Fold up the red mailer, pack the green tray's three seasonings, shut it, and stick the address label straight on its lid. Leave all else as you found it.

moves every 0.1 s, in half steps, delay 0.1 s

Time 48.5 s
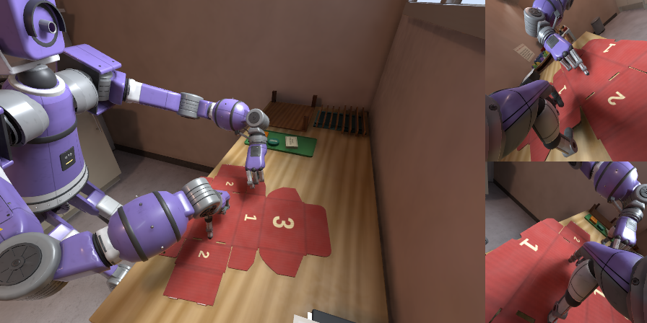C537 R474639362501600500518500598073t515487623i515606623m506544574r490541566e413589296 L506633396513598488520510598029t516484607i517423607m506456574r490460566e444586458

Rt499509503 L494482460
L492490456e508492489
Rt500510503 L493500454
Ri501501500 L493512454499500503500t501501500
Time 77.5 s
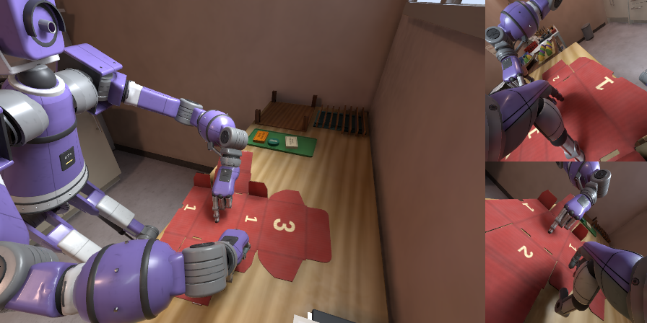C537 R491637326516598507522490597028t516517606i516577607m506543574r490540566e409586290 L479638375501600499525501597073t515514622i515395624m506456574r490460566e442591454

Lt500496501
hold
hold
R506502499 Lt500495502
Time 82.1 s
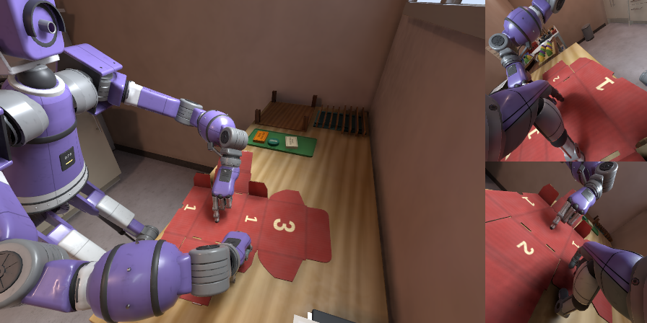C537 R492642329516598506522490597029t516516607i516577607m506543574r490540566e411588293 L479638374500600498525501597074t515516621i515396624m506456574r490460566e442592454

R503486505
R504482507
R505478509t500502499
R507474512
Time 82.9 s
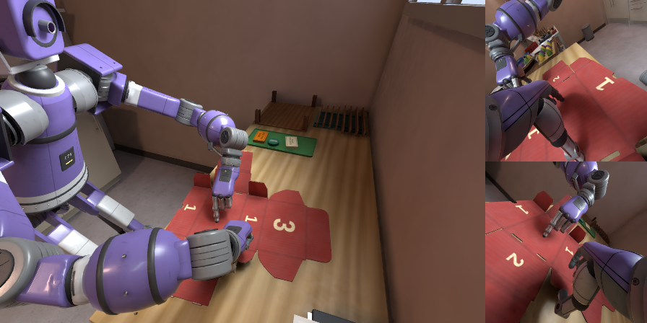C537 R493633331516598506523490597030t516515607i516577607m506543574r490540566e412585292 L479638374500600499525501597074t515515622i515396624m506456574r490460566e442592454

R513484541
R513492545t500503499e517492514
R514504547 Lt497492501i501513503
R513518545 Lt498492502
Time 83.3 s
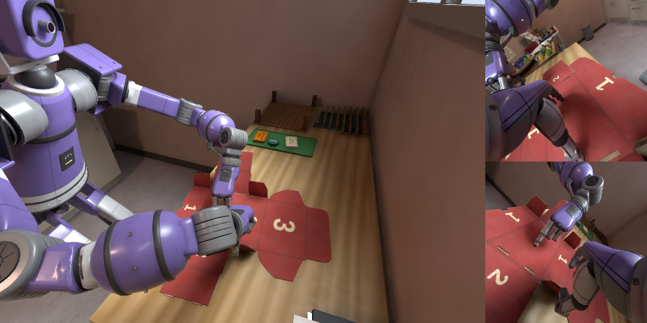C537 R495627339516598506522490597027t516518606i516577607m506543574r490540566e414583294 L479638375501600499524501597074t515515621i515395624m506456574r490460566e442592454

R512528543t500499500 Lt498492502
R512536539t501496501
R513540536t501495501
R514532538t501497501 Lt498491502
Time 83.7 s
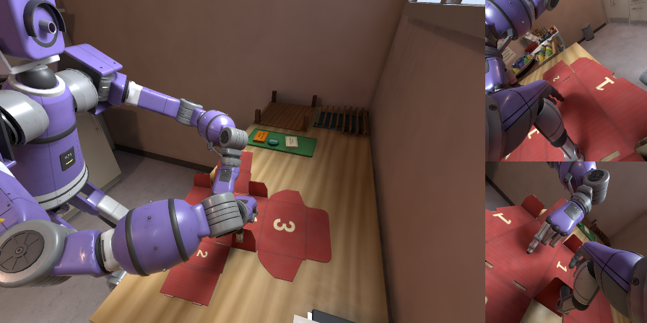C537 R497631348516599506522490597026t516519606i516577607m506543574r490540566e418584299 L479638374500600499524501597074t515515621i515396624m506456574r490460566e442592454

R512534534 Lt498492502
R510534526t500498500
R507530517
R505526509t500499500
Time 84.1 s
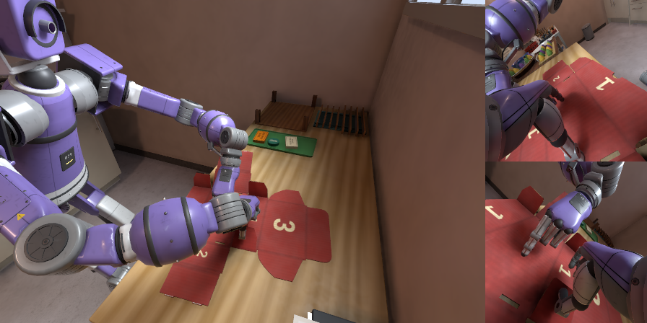C537 R499637355516599507522490597029t516516607i516577607m506543574r490540566e420587305 L479638374500600499524501597074t515515621i515396624m506456574r490460566e442592454

R504516503
R504498498502500504500
R501470490503498510500
R498442476504500516500
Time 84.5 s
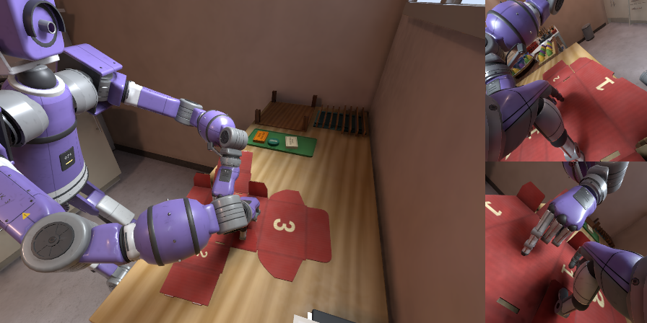C537 R499639356515599507522490597030t516516607i516577607m506543574r490540566e420588307 L479638374500600499524501597074t515515622i515396624m506456574r490460566e442592454

R487430455505500518500e503458471
R474438436504500516500t500501500 Li500513503
R460464419
R443494421
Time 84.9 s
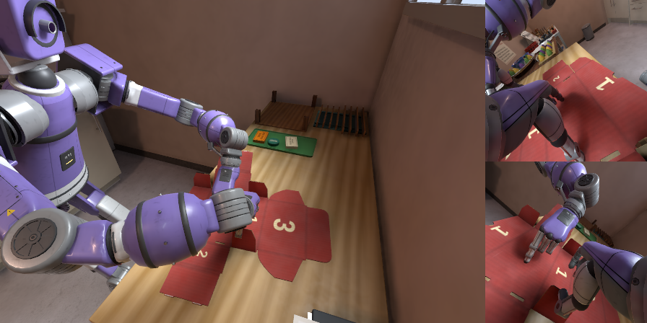C537 R495625348504599510523489597030t516516607i516577607m506543574r490540566e420581301 L479638374500600499524501597074t515515622i516396624m506456574r490460566e442592454

R424516444
R409530470
R404538486e418514438
R401542495
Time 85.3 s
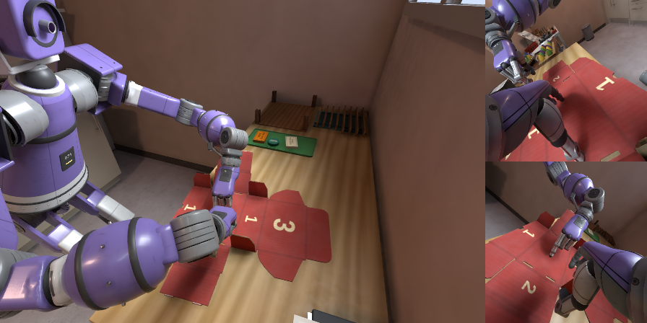C537 R478627335504599510524490597029t516517607i516577607m506543574r490540566e405584285 L479638374500600499524501597074t515515622i515396624m506456574r490460566e442592454

R402542501 Lt498493501
R410542506
R421544509
R435540510 Lt497493501
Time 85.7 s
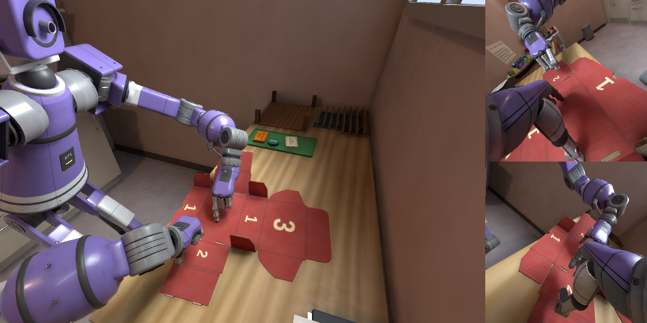C537 R457635335504599510524490597029t516517607i516577607m506543574r490540566e387586275 L479638375500600499524501597074t515515622i515396624m506456574r490460566e442592454

R456530511
R473522508 Lt498492501
R489512504 Lt498493501
hold
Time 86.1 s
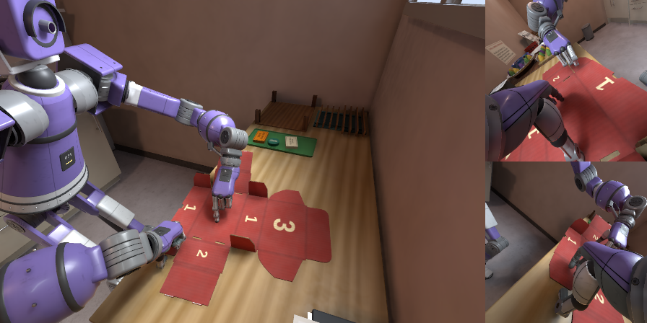C537 R445642337503599510524489597029t516517607i516577607m506543574r490540566e379586272 L479638375500600499524501597074t515515621i515395624m506456574r490460566e442592454

R502506499
hold
hold
R504506498501500502500
hold
Rt502499500
hold
hold
hold
hold
Rt502498500
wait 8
Rt501498500
hold
R503506505
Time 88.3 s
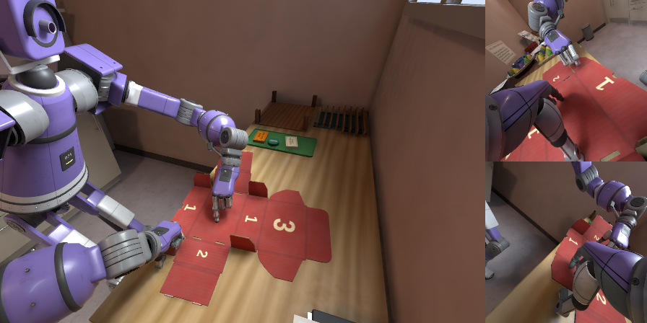C537 R445642337503599510523490597029t516517607i516577607m506543574r490540566e379586272 L479638375500600499524501597074t515515621i515395624m506456574r490460566e442592454

R507506517 Lt498492501
R508506519 Li500513503
R506506511 Lt498492502
R505504504e504496500
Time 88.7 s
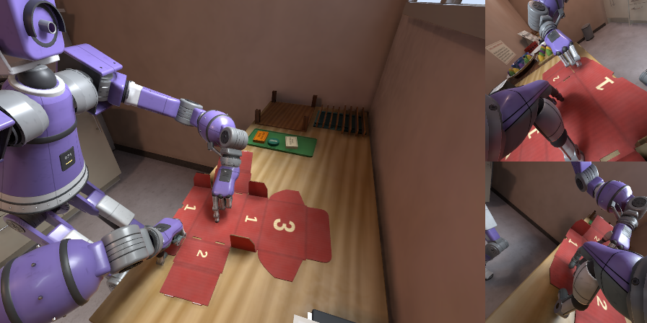C537 R445642340503599510523490597030t517516607i516577607m506543574r490540566e380587272 L479638375500600499524501597074t515515621i515395624m506456574r490460566e442592454

R504498503
R505492502 Lt498491502i500513503
R505486502t500501499
R505482504
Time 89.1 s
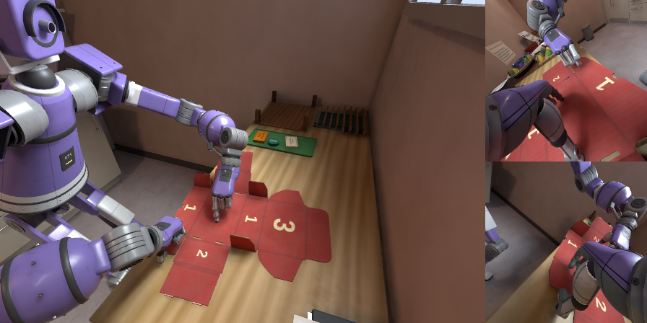C537 R445640340503599510523490597031t517515607i516577607m506543574r490540566e380586272 L479638375500600499525501597074t515515621i515396624m506456574r490460566e442592454

R507476508t499502499
R507474512
R508474519
R511474524t498503499
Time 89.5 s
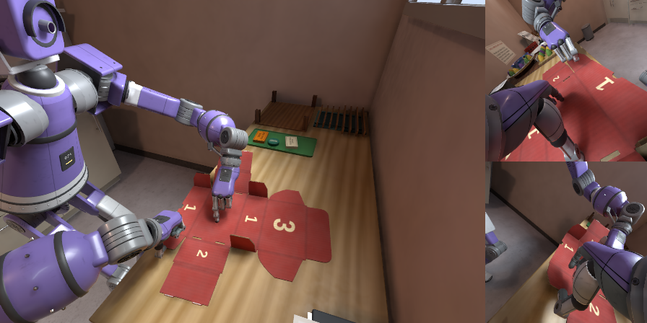C537 R446635342503599510524490597031t517515607i516577607m506543574r490540566e381585272 L479638375500600499525501597074t515515621i515396624m506456574r490460566e442592454

R512474530
R512480534
R513484541t498504498
R515494544
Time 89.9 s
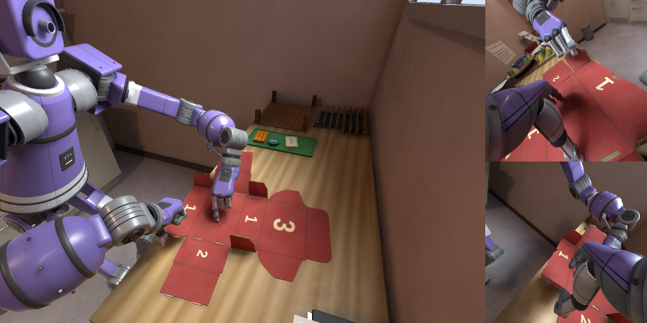C537 R447628347503599510524490597030t517516607i516577607m506543574r490540566e385584273 L479638375501600499525501597074t514515621i515396624m506456574r490460566e442592454

R516508546t498502499
R515520544
R515530540t498498501 Lt499492501
R516538537t499495502
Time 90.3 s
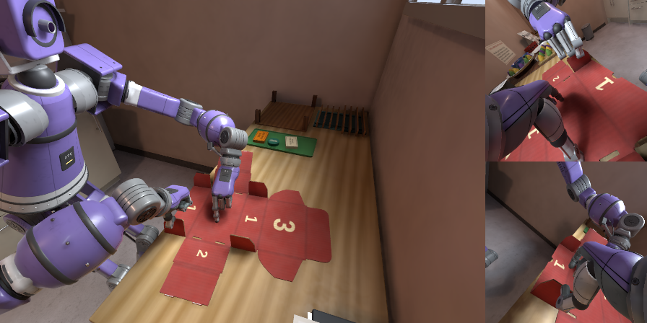C537 R449627357503599510523490597022t516524604i516577607m506543574r490540566e391586277 L479638375501600499524501597074t514515621i515395624m506456574r490460566e442592454

R515536540t499494501e525518525
R514530538
R512532530t500497500
R508534523 Lt499492502
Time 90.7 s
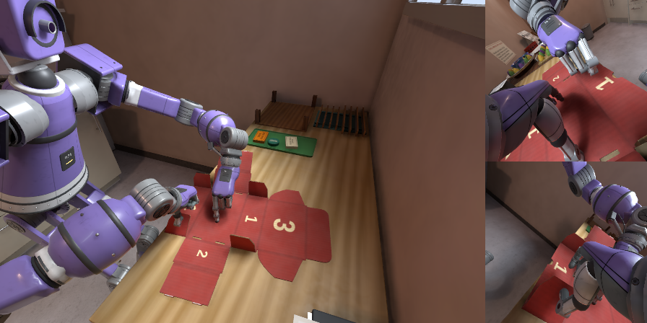C537 R451635365503599510523490597029t515516607i516577607m506543574r490540566e396590282 L479638375500600499525501597074t515515621i515395624m506456574r490460566e442591454

R506532515t501499500
R505522509
R505512504
R504494498t501501500 Lt499491502i501513503
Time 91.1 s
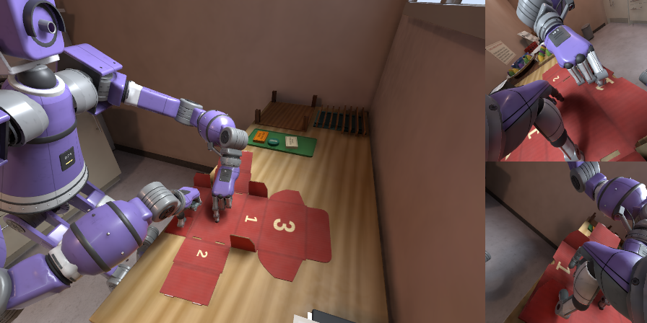C537 R452639368503599510523489597030t515515607i516577607m506543574r490540566e398593285 L479638375500600499525501597074t515515621i515396624m506456574r490460566e442592454

R500466488
R499438469
R499428448t501501499
R500442425501504502500
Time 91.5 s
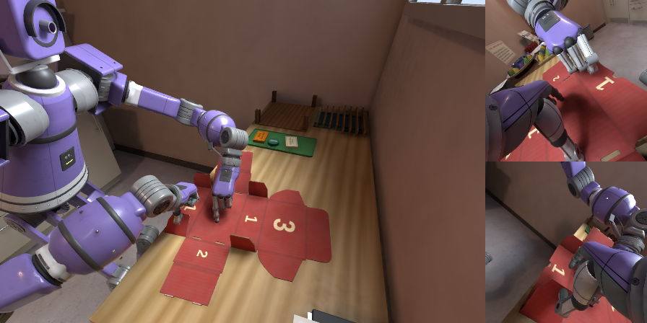C537 R451630363503599510523489597029t516516607i516577607m506543574r490540566e397590282 L479638375500600499525501597074t515515621i516395624m506456574r490460566e442591454

R504472407501510502500t500501500
R505494404500524500500t499500500
R506508419500546500500e432470459 Li500514503
R506516440499560503500 Lt498491502
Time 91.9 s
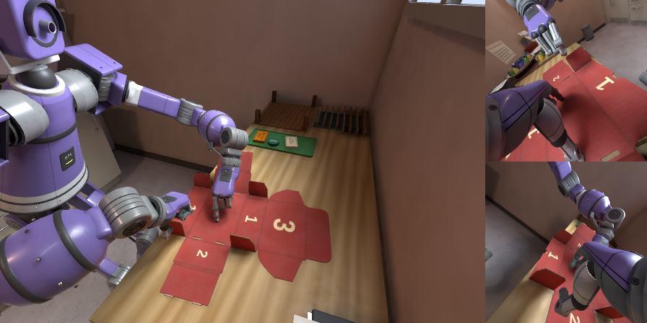C537 R452624344505599510537489592028t516517607i516577607m506543574r490540566e386583273 L479638375500600499524501597074t515515621i516395624m506456574r490460566e442591454

R505518454499564503500
R506516460500566500500
R508516464500566500500
R508518464500566500500
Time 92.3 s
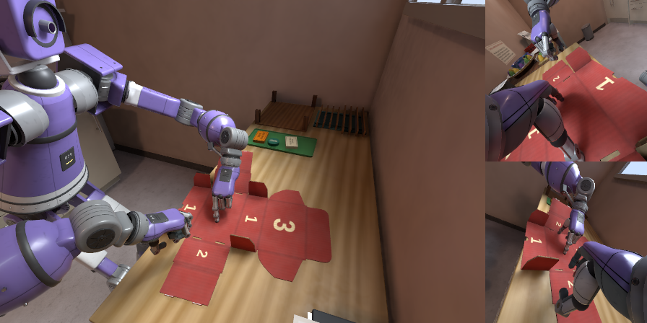C537 R452627334508599507576490564028t516517607i516577607m506543574r490540566e375579268 L479638375500600499525501597074t515515621i515395624m506456574r490460566e442592454

R506518465500566500500
R508520464500566500500
R509524466500564500500
R507530471499554498500
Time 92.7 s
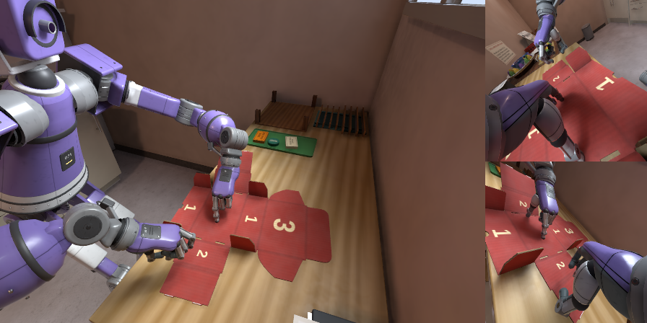C537 R453631326510599503597490521028t516517607i516577607m506543574r490540566e370581268 L479638375500600499525501597074t515515621i515395624m506456574r490460566e442592454

R506538481499536498500
R505536488498520501500
Lt498491502
hold
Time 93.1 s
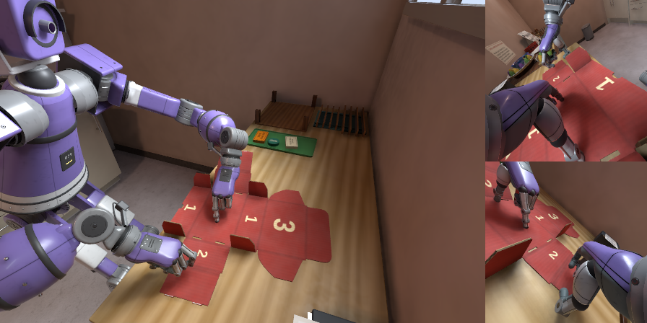C537 R453638322511599500599489497028t516517607i516577607m506543574r490540566e370587270 L479638375500600499525501597074t515515621i515395624m506456574r490460566e442592454

R503502501500500500500 Li500513503
hold
hold
Lt498492501
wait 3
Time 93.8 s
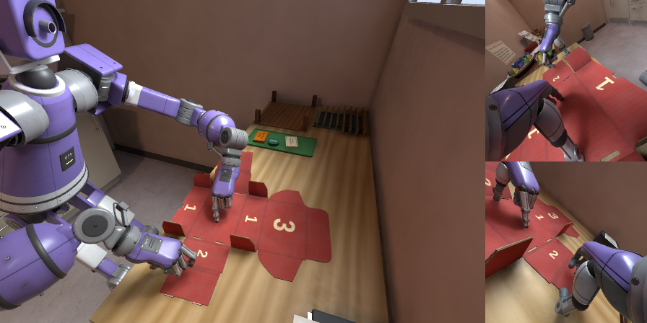C537 R453638323511599499599489497028t516517607i516577607m506543574r490540566e370588270 L479638375500600499524501597074t515515621i515395624m506456574r490460566e442592454

hold
hold
hold
hold
hold
Lt499492502
hold
hold
Lt499491502
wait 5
Lt498491502
hold
hold
R504520498 L495534507503504501500
R504534500 L489534508503508501500
R514526497
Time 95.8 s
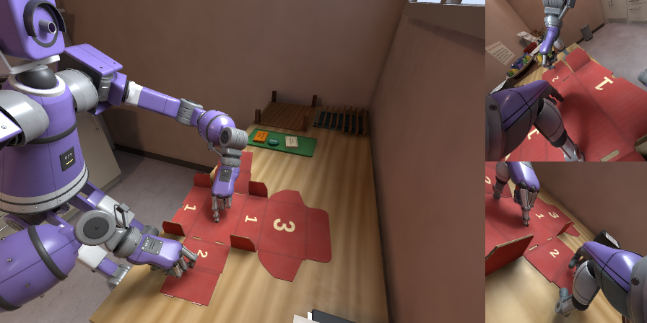C537 R453640322511599500599489497028t516517607i516577607m506543574r490540566e370588271 L478638375501600499526501596074t515515621i513395623m506456574r490460566e442592454

R522510495
R522506495e514498501 Li505513504
R518506495e510498501 Lt500492502
R515508494 Li506513504
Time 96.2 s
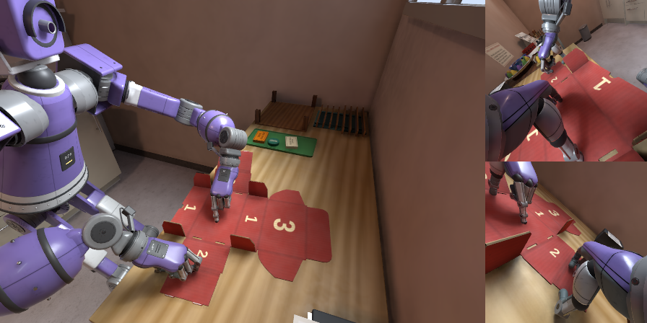C537 R456642322510599500599490497031t516515607i516577607m506543574r490540566e371589271 L478638375501600499527501596073t513515621i511396623m506456574r490460566e442592455

R511506496 L494534506502504504500i507513504
R511498499501500497500t500503499 Li508513504
R511490499499500494500
R512480500500500488500 Lt501493501i509512504
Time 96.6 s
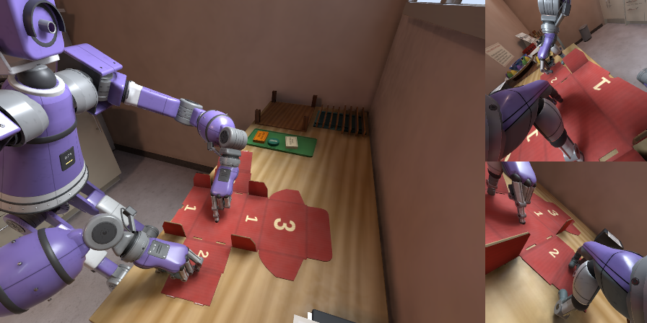C537 R457641322511599500599489497031t516515608i516577607m506543574r490540566e372589271 L478638375501600499527501596073t514515621i512396624m506456574r490460566e442592455

R508474502500500484500t499504498 Lt500493501
R507472505498500480500 Li509512503
R507472505497500479500t499504498
R510470506495500478500t500504498
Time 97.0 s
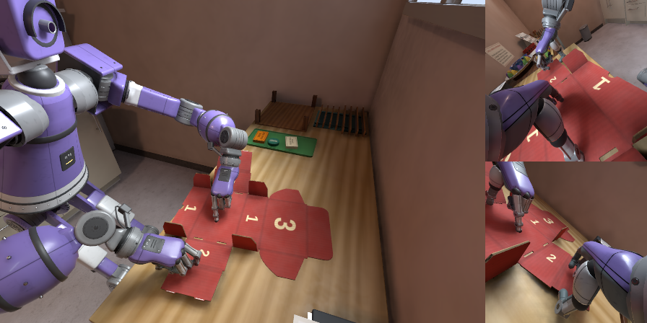C537 R458636323523597499597477498029t516517607i516577607m506543574r490540566e369589271 L478638375501600499527501596073t515515621i514396624m506456574r490460566e442592455

R505474509489500481500t501500500 Li507513504
R502474512486498478500t500498501
R501474515485498476500t500498501
R502474517484498484500 Li505512503
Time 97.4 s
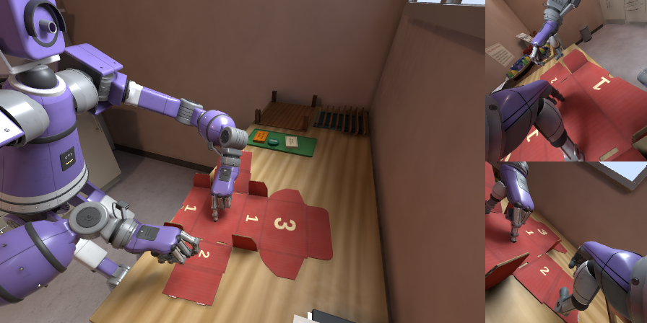C537 R459629324539592492592461501028t516518606i516577607m506543574r490540566e368590271 L478638375501600498527501596073t515514621i517397625m506456574r490460566e442592455

R504474520481498490500
R507472526479498491500 Li504512503
R507470530477500492500
R509472538475500496500e551530531
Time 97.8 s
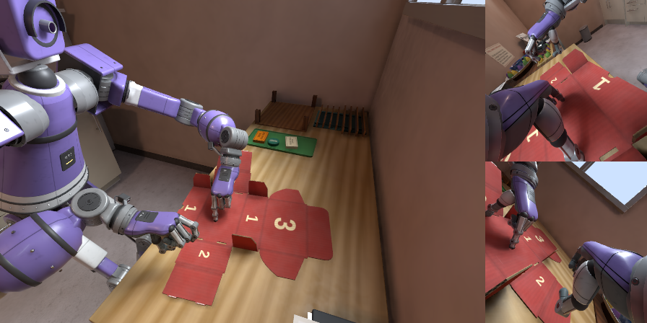C537 R460623329547586479588454508028t516517607i516577607m506543574r490540566e370595274 L478638375501600498527501596073t515514621i517397625m506456574r490460566e442592455

R510476543473500501500 Li503512503
R511480546473500501500
R511484549473500501500
R511492546474500503500 Lt500493502
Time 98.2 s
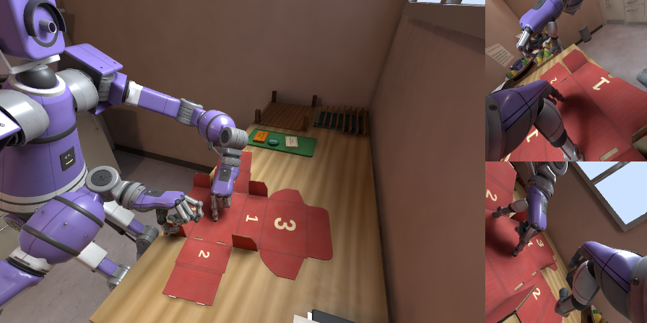C537 R462617338548580463588455517029t516517607i516577607m506543574r490540566e383602283 L478638375501600498527501596073t514514621i516397625m506456574r490460566e442592455

R511496544476500502500
R508500536482500501500 Lt501493502i503512503
R508502527487500500500e531506528
R507502517
